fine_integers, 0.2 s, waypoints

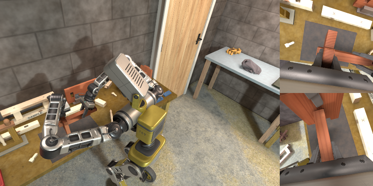R 384 164 161, 12 48 -87, 97 -25 0, 32. L 422 288 205, 24 -10 -97, -25 -97 3, 22. Base. Camera -378 658 1084, 41 -65 -63, -80 -59 8
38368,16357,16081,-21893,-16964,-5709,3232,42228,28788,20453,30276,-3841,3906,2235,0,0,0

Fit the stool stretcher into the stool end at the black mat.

38530,16917,16131,-21800,-17072,-5791,0,41997,28105,20555,30405,-3805,3961,4,-21,4,-1
